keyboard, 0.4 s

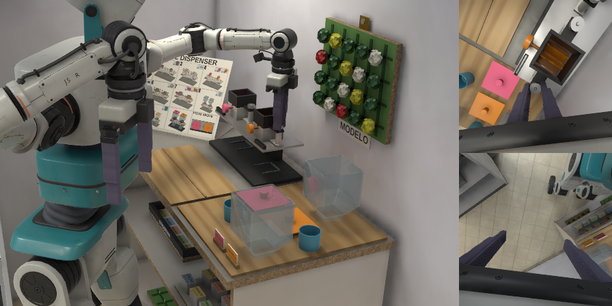R -171 528 1065, 0 100 0, 27 0 96, 128. L 165 710 1832, 0 100 0, 45 0 89, 22. Base. Camera 908, 1 40 92, 100 -2 0

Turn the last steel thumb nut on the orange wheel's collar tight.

L> e45 x22
